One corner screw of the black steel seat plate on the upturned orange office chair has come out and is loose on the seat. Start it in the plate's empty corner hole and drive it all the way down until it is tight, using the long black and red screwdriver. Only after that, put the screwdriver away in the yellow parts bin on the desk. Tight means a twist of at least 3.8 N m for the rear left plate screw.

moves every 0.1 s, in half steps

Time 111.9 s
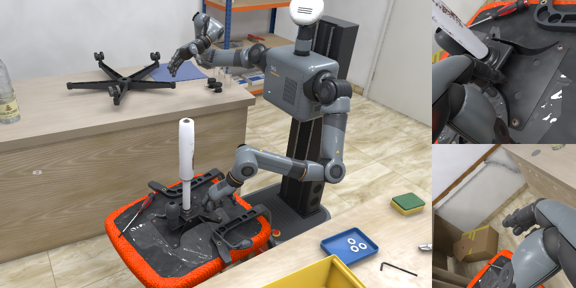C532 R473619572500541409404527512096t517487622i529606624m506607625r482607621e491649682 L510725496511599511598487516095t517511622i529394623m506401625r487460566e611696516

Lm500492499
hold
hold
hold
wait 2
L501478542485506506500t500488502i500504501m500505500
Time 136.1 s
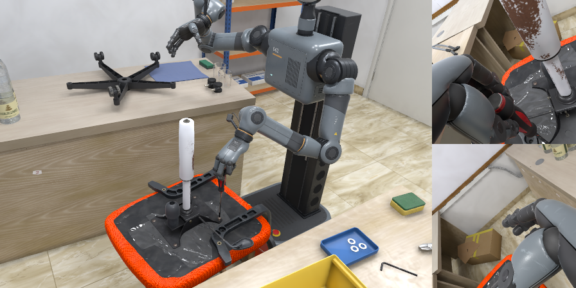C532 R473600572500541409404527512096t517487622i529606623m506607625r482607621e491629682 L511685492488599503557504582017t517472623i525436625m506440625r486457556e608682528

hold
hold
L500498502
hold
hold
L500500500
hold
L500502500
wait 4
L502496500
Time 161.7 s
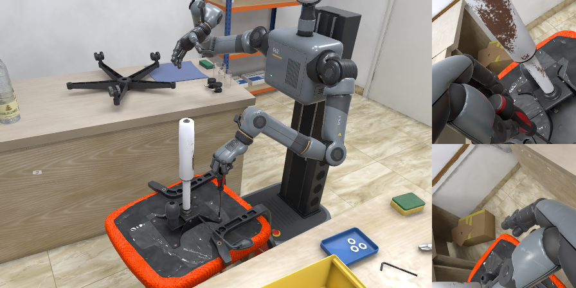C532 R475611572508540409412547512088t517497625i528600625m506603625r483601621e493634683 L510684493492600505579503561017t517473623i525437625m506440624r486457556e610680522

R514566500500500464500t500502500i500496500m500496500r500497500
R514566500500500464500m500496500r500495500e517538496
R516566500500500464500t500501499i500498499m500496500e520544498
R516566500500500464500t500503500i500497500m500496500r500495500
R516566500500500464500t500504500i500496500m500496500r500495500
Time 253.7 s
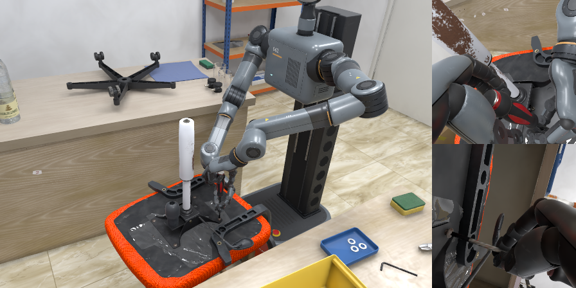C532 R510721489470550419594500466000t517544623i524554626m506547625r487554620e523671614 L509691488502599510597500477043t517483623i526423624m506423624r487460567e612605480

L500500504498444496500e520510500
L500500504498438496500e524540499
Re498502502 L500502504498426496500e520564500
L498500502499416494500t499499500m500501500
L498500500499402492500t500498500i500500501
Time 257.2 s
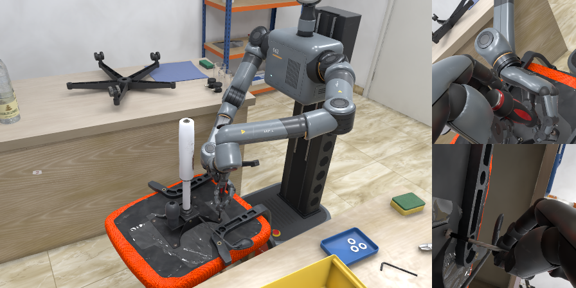C532 R510721488470550419594500466000t517545623i524554626m506547624r487554620e523672615 L509690488500600510519509402015t512467621i526431624m506438622r486457556e591622483

Rt501508498i499491497 L500502502501616508500t502493499i500509498m500502500
Rt501509497i499489496m500497498 L500500502501594506500t502499500i500503500m500501500
Rt501511496i499487496m500496498 L500498502500552502500t500504501i500497501m500499500
Rt501511495i499486495m500495497 L502498500498520500500t499506501i501494501m500498500
Rt501512495i499485494 L502500500498502498500t498506501i501494500m500497500
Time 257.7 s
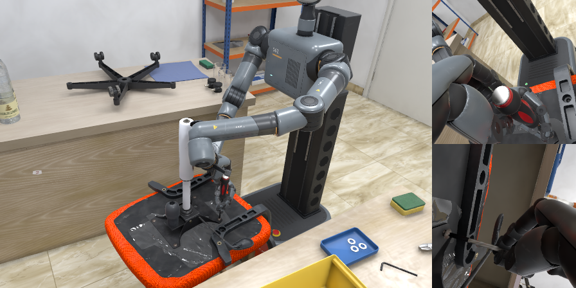C532 R510721488470550419594500466000t518546623i524556627m506548625r487554620e523671614 L509690488500599510454509412013t513465621i525432624m506437622r486457556e574624491

L500500502498474496500t499505500i500496500m500497500e515496490
L500500502499430494500t500504500i500497500m500496500
L502500500499396492500t501511501i501492500m500490501r500501503e590490456
Rt501510496i499488496m500496498 L502500498499384490500t503512502i501491500m500490502r500503506
Rt500505498i499491497m500497499 L500498500499384490500t504511502i501494500r500503506e611472465
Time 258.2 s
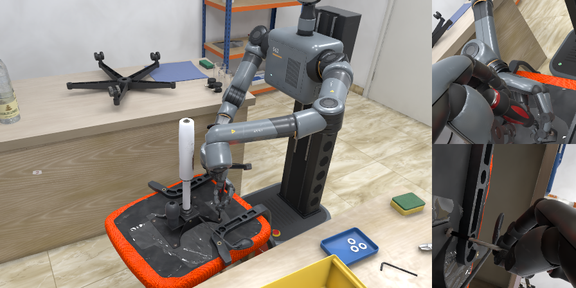C532 R510721489470550419594500465000t518546623i524555626m506547624r487554620e523671614 L509691488502600509518508402034t513476622i526422624m506428623r487458559e589622483

R500500502t500504498i499492497m500498499e498506504 L498500502499384492500i500500501m500496501r500502506
L498498502501390494500t502503501i500503501r500500505
L500496502500406496500
R502500500 L502498502500418496500e547454497
L500498502500428496500t500501500r500500501
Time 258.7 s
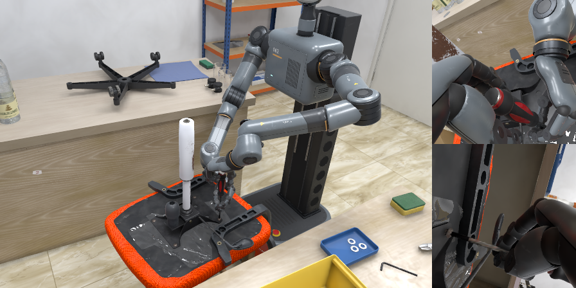C532 R510721489470550419594500466000t517544623i524554625m506547624r487554620e523671615 L509691488502600509590502456042t516483624i526423625m506424624r487460566e610610480

L500498502500434496500
L500498504500440496500
L499498506500444498500e520508500
L499500506498438496500e524540499
Re498502502 L499502506499426494500e520562500
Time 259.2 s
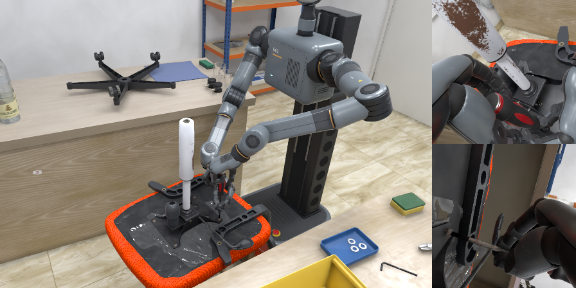C532 R510721489470550419594500466000t517544623i524554625m506547624r487554620e523671615 L509691488502599510599496513043t516483623i526423625m506424624r487460567e616610480

L498500502499416494500t500499500i500502499
L498498500497404494500t501497500m500501500
R500500500 L498498502497392492500t500499500i500501500m500500501
L498498504497386490500
L496498502497386490500t501494499i500502500m500502499r500500499
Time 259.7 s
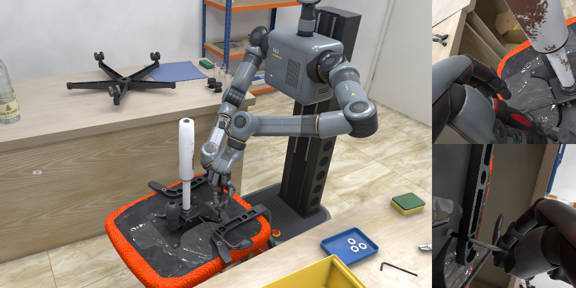C532 R510721489470550419594500465000t517544623i524554625m506547624r487554620e522671615 L509691488501599511549490587041t516482623i526425625m506424625r487460567e608624481

L498498502497418492500t501488498i500506499m500506498r500500497
L500500502499464494500t501484497i499508499m500508498
Lt501487498r500500497
Rt500507498i499491498m500498499 Lt500505502i500498501m500499502r500500499
Rt501510497i499490497m500497499 Lt500507502i500497501r500500503
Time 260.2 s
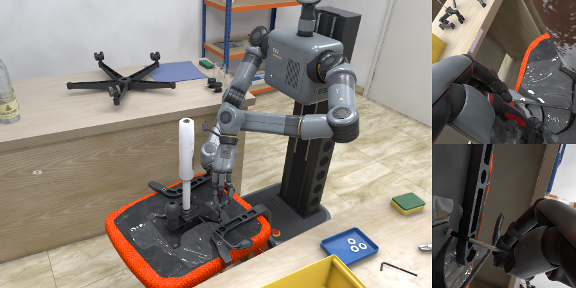C532 R510721488470550419594500465000t517544623i524554626m506547624r487554620e522671614 L508690488501599510514490598024t517472622i526431624m506430624r487460563e599628482

Rt501512496i499489496m500496498 Lt500499500i500501500m500501500r500500503
Rt501509497i499491497m500497499 L500500498500504500500t501488497i499507498m500506498r500500499
Rt500505498i499493497m500499499 L500500496500508500500t501483496i499509498m500508497
Rt500506498i499492497m500498499 L502500496500512502500t501487497r500500497
Rt500508497i499490496 L502500500502542504500t501490498i500503500r500500497
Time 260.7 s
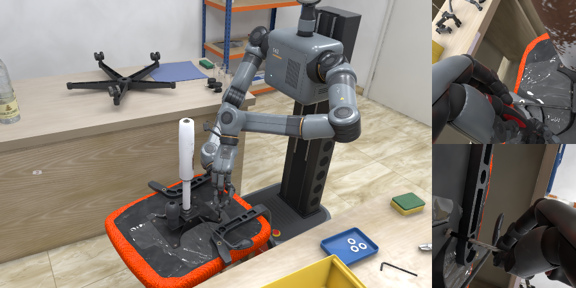C532 R510721488470550419594500465000t517544623i524554626m506547625r487554620e522671615 L508691487501599510520490598021t517471623i525435623m506431624r487460563e600628482

Rt501510496m500497498 L502500502501582508500t500493499i500502500m500505499e566462488
Rt501512496i499489496 L504502502501606510500t500492498r500500497
Rt501513495i499488496m500496498 L506502501501612510500t499490497i500503499m500505499r500500497
Rt501514495m500496498 L504502500503604510500t498490497i500503499m500506498
Ri499487495 L502500500503592508500t496492498m500507498r500499498e530458500
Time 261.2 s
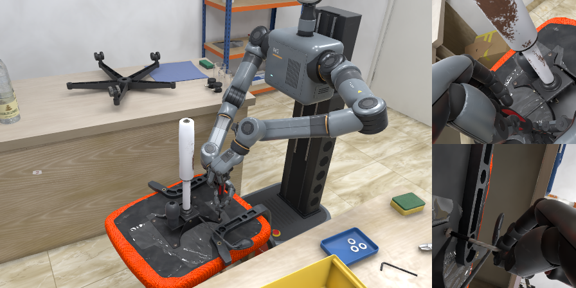C532 R510721488470550419594500465000t518545623i524555626m506546624r487554620e523671614 L509691488501599510589494546015t522466622i525437623m506431624r487460558e617618480

L502500498501584508500t493495498i500503499m500508497
L502500496501576508500t491497499
L502500496501570506500r500498499
L503500494499566506500t490497499i500501500
L500500498499568506500e468502496
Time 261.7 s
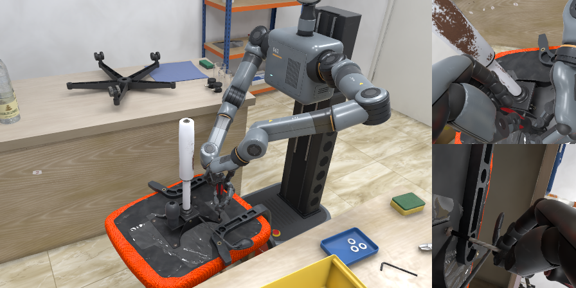C532 R509721488470550419594500465000t518545623i524555626m506546624r487554620e523671614 L509691488501599510598501480013t523465622i525438623m506432624r487458556e615611480

L500500498499574506500t489497498
L500498500499578506500
Rt501514494 L500500500501590506500
L498500500501604508500e414544512
Re500506504 L498500500501612510500
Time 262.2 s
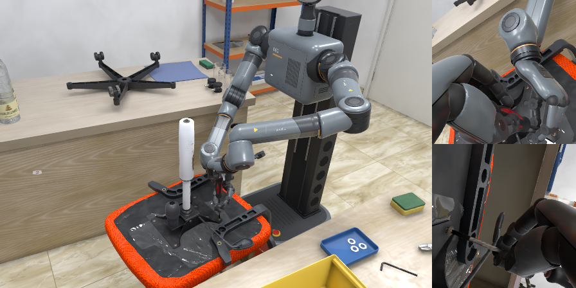C532 R509721488470550419594500465000t517544623i524554626m506546624r487554620e523670614 L509691488501599510555508417013t522466621i525439623m506432623r486458556e601620481

L498498500501614510500e388526529
L498498502499618510500
L498498502499618510500
R506498501 L498496502499592506500t495498499m500504499
L498496502500552502500t501500500m500501500
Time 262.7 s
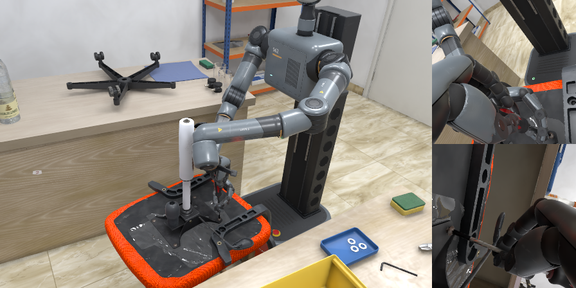C532 R509722489470550419594500465000t517544623i524553625m506546624r487554620e523671615 L509691488501599511461510408012t522464621i525439623m506431624r486458556e575625490

Lt500503501i500499500m500499500
L500498500498502502500t499504501i500498500
L500498502498470500500t498505500i500497500m500498499e522492482
L498500502499426494500t498504500i500497500m500498499
L500500500499396490500t497513501i501488501m500492500r500502504
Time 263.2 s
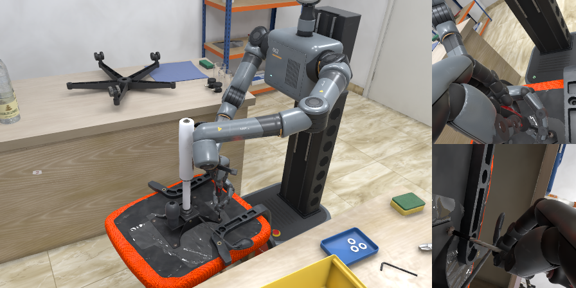C532 R509722489470550419594500465000t517544623i524553625m506546624r487554620e522672615 L509691488501600510469510405019t522468621i525436623m506428624r486457556e579624488

L502500498499386490500t496512502i501486502m500491501r500501505e608482458
L502498498499382492500t496511502i501485501m500493501r500501505
Rt501511495i499489496m500497498 L500498500499384492500i500495501m500499501r500501506
Rt500506498i499492497m500498499 L500498502499394492500i500501500m500503500r500501505e588458486
Rt500505498i499493497m500499499e502498500 L500500502501408494500t499501500r500501504
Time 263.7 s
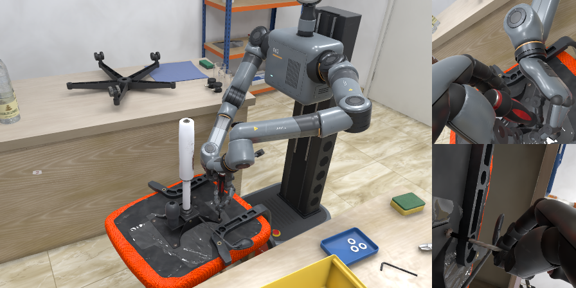C532 R510721489470550419594500466000t517544623i524554626m506546624r487554620e523671614 L509691488502600509574504433044t518482624i526421625m506421625r487460565e606617480

R502500500e498504502 L500500500498420496500t499501500m500502500e547448497
L502502502498428496500r500500501
Ri499493498 L500496502500434496500
R498500502t500506498i499492498m500498499 L502500504500438496500
L500498504498440496500e522518501
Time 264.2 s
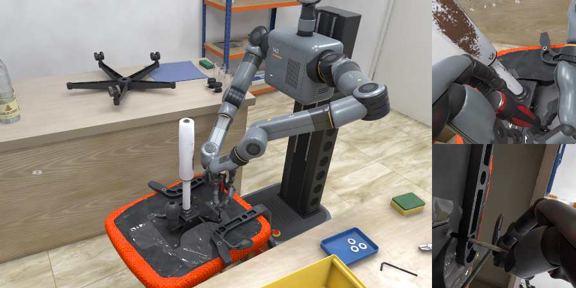C532 R510721489470550419594500466000t517544623i524554626m506547624r487554620e522671615 L509691488502599510600499493043t517483624i526423625m506423624r487460566e614608480

Re496504504 L500502504498434496500e524550501
Rt500506498 L500502502499422494500e514566502
Re504494496 L498500500499412494500t500498500i500502500m500502500
L498500502499400492500t500496500e465554504
L496498502497388490500t500498500
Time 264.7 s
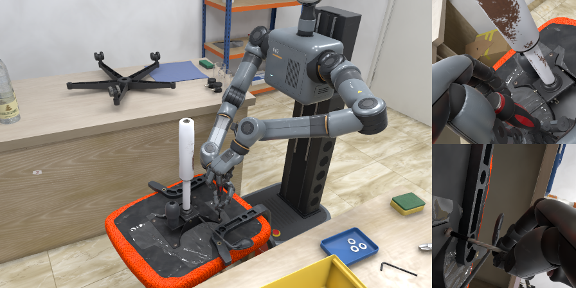C532 R510721489470550419594500466000t517543623i524553626m506546624r487554620e523671615 L508690488501599511577492563040t517482624i526425625m506424624r487460566e615621480

L500502502497384490500t500499500
L498498502497394490500t501493499i500504499m500503499r500500499e414540514
Rt500509497 L498498502497432492500t501487498i500506499m500506499r500500497
Rt501511497i499492497m500498499 L500498502t502485497i499507499m500507498
Rt501512496i499491497 L502498500498496498500m500505499r500500497
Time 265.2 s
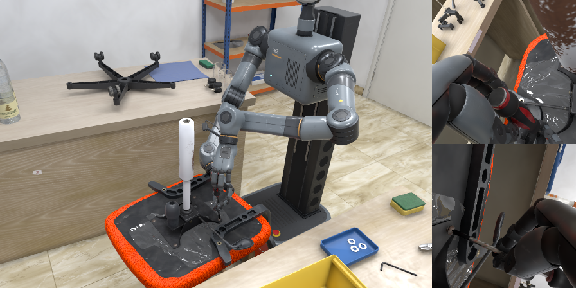C532 R509722489470550419594500465000t517542624i524552626m506546624r487554620e522671614 L508691488501599510515490598026t516473623i526431624m506430623r487460564e599630483

Rt501514495i499490496m500497498 L502498500t501507501i500497501m500498501r500500503
Rt502516494 Lt501510502
Ri499489495 L498498502t501506502i500500501m500500502
L493500505i499508500m500508500r500500501
L489500507500504500500t501495500i500502500m500501500
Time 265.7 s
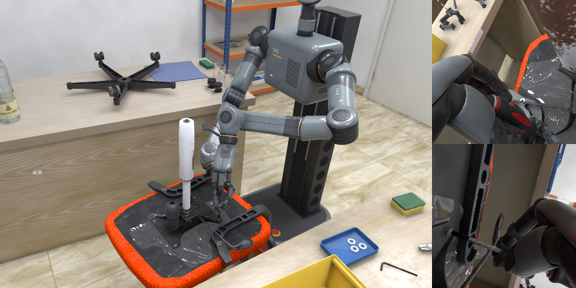C532 R509721489470550419594500466000t517543623i524553625m506546624r487554620e523671614 L508690488501600510514490598033t516480624i526430625m506430625r487460567e599630483

L489500505500510500500t501489498i500501499m500501499r500500498
Rt501512495i499490496 L496500502502520500500t501481496i500505498m500504498r500500497
Rt500507497i499492497m500498499 L504502498502554504500t501481495i499507498m500507497r500500497
Rt501509497i499491497 L508502497501590508500t501485496r500500497
Rt501510496 L511500495503608510500t500488497m500508498r500500497e588448486
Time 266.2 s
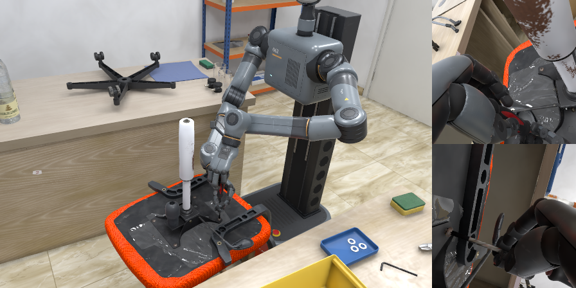C532 R510721488470550419594500466000t517544623i524554626m506546624r487554620e523671614 L507691489502599510552491585016t520468622i525438623m506432624r487460564e607627481

Rt501512495i499489496m500497498 L511500495503612510500i500502500m500509498r500500497
Rt501513495i499488496m500496498 L508500497501604510500t494493498m500510497r500500497
Rt501514494i499487495 L508500497501594510500t495492497i500502500m500509497r500500497e523438497
Re498500504 L507498493501584508500t494494498e494424497
L505498489499572506500e478442499
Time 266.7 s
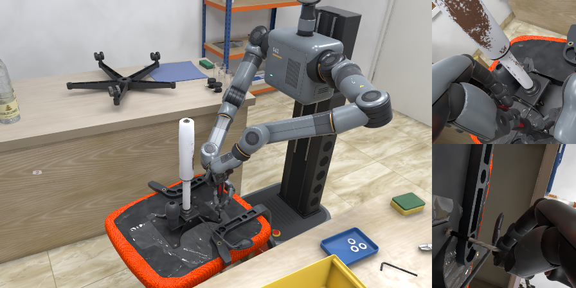C532 R510721488470550419594500465000t517544623i524554626m506546624r487554620e523671614 L509691489501599511599498510007t527460620i525438623m506432624r487461558e617611480

L503496490499564506500e478472499
L503496494500564504500t491497499i500504499m500510497r500498500e478496499
L500496496498568504500
L500496498499576506500
L500496500499580506500e454532501
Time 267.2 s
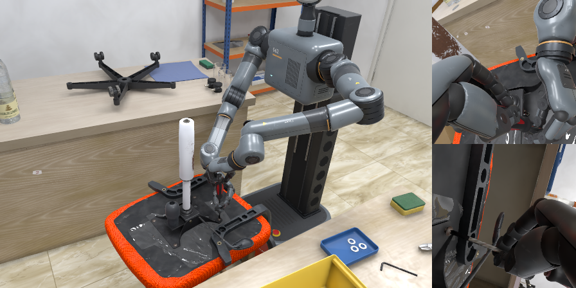C532 R509721488470550419594500465000t517544623i524554626m506546624r487554620e523671614 L509691488501599510587504451004t528458620i525440623m506433624r487460557e610612480

L500496498499592508500r500498500
L498496498499606508500
L498496498499614508500e395536524
L496494500499616510500
L496494502499614510500t492500500i500503499m500507498r500499500
